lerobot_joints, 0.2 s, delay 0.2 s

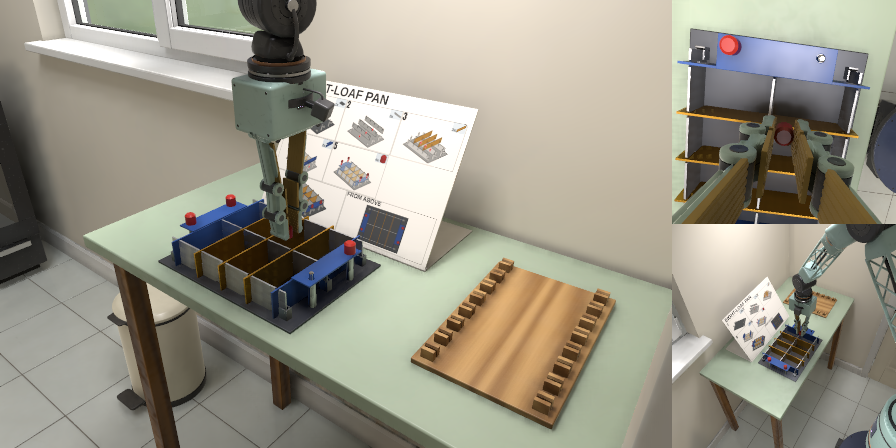R joints 20 35 115 3 30 67, 674 -231 123, 1 2 -100, -100 0 -1, 18. Torso joints 150. Base. Camera 106 -791 542, 69 55 -47, 62 -78 -1
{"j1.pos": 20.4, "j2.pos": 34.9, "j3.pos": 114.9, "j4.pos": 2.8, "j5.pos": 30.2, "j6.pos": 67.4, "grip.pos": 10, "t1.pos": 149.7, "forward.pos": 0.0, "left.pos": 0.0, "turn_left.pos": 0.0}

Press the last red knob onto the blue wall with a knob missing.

{"j1.pos": 26.4, "j2.pos": 35.7, "j3.pos": 114.8, "j4.pos": 0.8, "j5.pos": 29.7, "j6.pos": 63.2, "grip.pos": 0, "t1.pos": 149.7, "forward.pos": 0.0, "left.pos": 0.0, "turn_left.pos": 0.0}
